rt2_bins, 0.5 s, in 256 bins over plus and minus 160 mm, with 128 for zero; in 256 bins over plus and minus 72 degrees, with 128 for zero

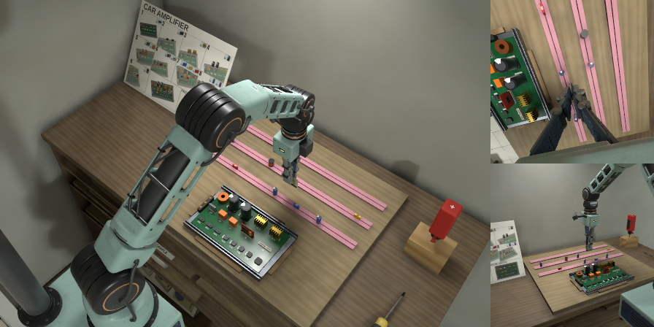R 587 -35 122, 3 0 -100, 100 -1 3, 6. Base. Camera -132 -469 1170, 49 41 -77, 63 -77 0

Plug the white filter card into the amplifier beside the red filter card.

0 40 104 128 128 129 128 254 128 128 128
